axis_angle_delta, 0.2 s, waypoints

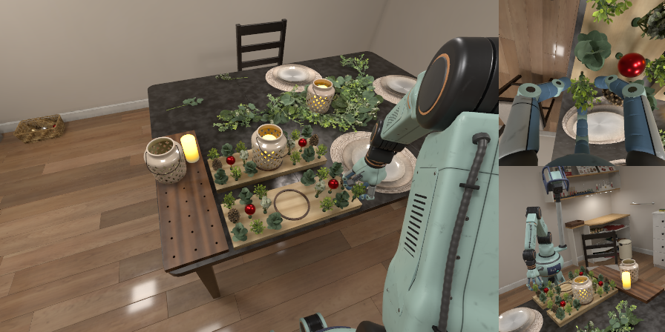R 368 -316 102, 2 -7 -100, 97 -25 3, 43, tips 0 -28 146, 26 15 146, -25 15 146. Base. Head -18 48. Camera 49 186 736, 64 -21 -74, -31 -95 0

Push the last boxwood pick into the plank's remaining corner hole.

position: 0.1 -0.1 -0.6; rotation: 0.48 -0.87 -0.09 0.5; gripper: 2.8; thumb: 0.0 1.3 -0.4; index: -1.7 -0.9 -0.7; middle: 1.8 -0.9 -0.7
